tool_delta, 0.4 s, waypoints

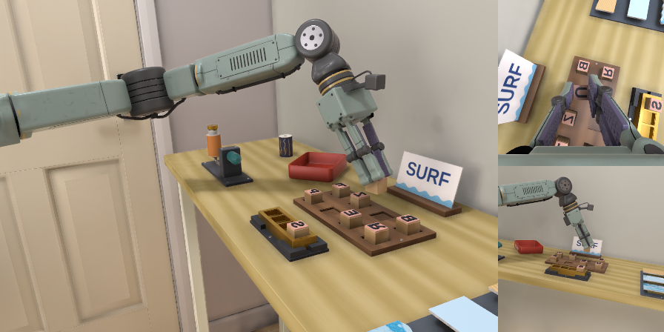R 200 206 634, 31 85 -42, -81 1 -59, 25. Camera 303, -2 28 96, 100 7 0

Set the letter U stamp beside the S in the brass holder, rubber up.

R491536492540500434492
